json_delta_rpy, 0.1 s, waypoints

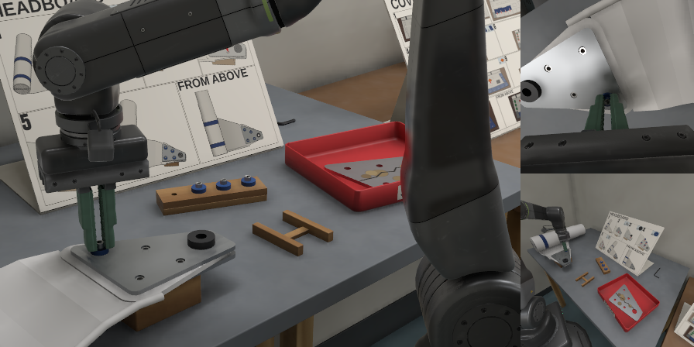R 322 325 74, 0 0 -100, 10 99 0, 9. Base. Camera -519 575 530, 81 -44 -40, -47 -88 1

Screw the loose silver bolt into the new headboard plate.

{"arm": {"position": {"x": 0.5, "y": 0.0, "z": 1.4}, "rotation": {"roll": 0.5, "pitch": -0.1, "yaw": -29.5}, "grip": 0.00}, "base": {"forward": 0.2, "left": -0.3, "turn_left": 0.0}}
